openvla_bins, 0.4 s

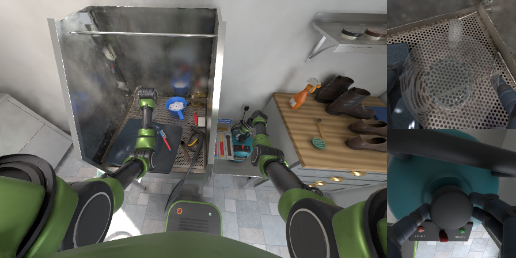R 378 64 998, 15 53 84, 96 -27 -1, 50, tips 0 -35 145, 12 31 146, -12 33 146. L -329 -186 911, -53 22 82, 48 -72 50, 110, tips 0 64 146, 12 -65 147, -12 -63 147. Base. Head 5 55. Camera 1598, 0 -57 -82

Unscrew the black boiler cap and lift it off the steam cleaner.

128 128 129 128 56 23 71 128 128 128 128 128 128 128 128 128 127 129 127 129 165 180 193 128 128 128 128 128 128 128 128 128 128 128 128 128 128
